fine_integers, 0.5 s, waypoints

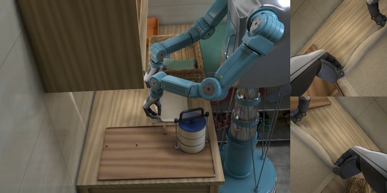R 459 -112 39, -40 -3 -91, 91 6 -40, 2, tips 16 41 123, 21 57 125, 4 58 124. L 459 104 39, -40 3 -92, -91 7 40, 2, tips 17 -40 122, 21 -58 125, 4 -57 124. Base. Camera 410 1417 1221, 6 -78 -63, -100 -2 -7
45901,-11190,3879,-19301,-20668,4421,154,1632,4109,12275,2071,5733,12493,402,5794,12433,45932,10424,3860,19271,-20696,-4335,169,1659,-4046,12245,2123,-5765,12468,420,-5665,12414,0,0,0

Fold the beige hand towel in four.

46903,-11183,3097,-19674,-21087,3659,0,1583,4463,12124,2071,5285,12294,402,5695,12384,46940,10374,2992,19630,-21092,-3666,0,1609,-4348,12095,2073,-5367,12269,420,-5665,12365,-1,-1,3
